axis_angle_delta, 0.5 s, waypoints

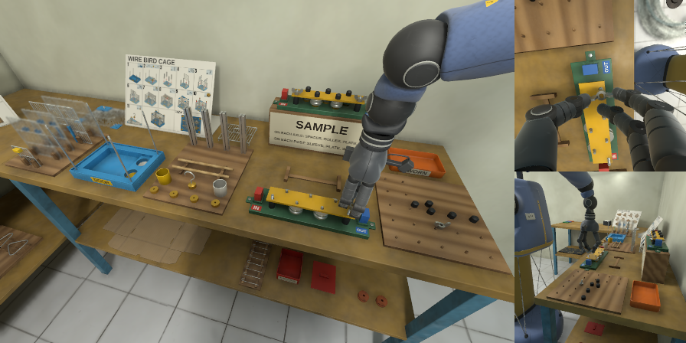R 587 -56 92, 0 1 -100, -100 8 0, 22, tips 0 -27 176, 15 29 178, -15 5 176. Camera 134 26 546, 70 27 -67, 36 -93 0

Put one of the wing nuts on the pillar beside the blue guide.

position: 0.0 0.0 -0.6; rotation: 0.47 0.41 -0.79 0.4; gripper: 0.7; thumb: 0.0 0.6 -0.2; index: 0.0 -0.8 -0.2; middle: 0.0 0.0 0.0
